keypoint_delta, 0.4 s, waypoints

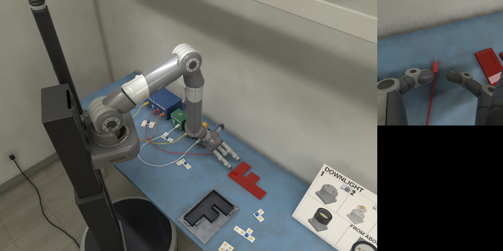R 191 1288 1102, 62 76 16, 36 -10 -93, 21, tips 0 -23 158, 30 124 157, 0 21 160, -30 125 157. Base. Camera 1324, 0 71 71, 100 1 0

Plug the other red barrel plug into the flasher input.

R515528512497501507502500500t500500500i500500500m500500500r500500500
